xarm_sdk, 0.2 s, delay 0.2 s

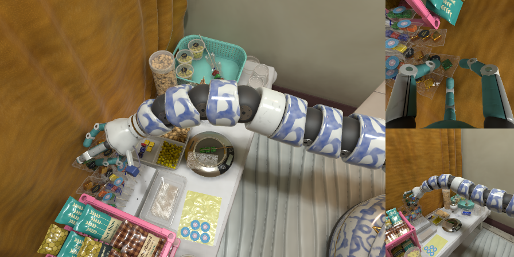R 942 462 550, 48 72 -50, 61 12 78, 44, tips 0 -30 147, 26 15 146, -26 15 147. Camera 570 471 1185, 32 -32 -89, -74 -67 -3
arm.set_servo_cartesian([942.4, 462.3, 550.3, 122.4, -22.6, 132.5])
arm.set_gripper_position(264)
arm.move_thumb(0.0, -30.1, 146.7)
arm.move_index(26.1, 14.9, 146.4)
arm.move_middle(-25.7, 15.3, 146.9)

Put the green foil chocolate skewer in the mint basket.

arm.set_servo_cartesian([942.2, 475.0, 533.4, 122.5, -22.6, 132.4])
arm.set_gripper_position(265)
arm.move_thumb(0.0, -29.7, 146.6)
arm.move_index(26.6, 15.4, 146.4)
arm.move_middle(-25.7, 15.4, 146.8)
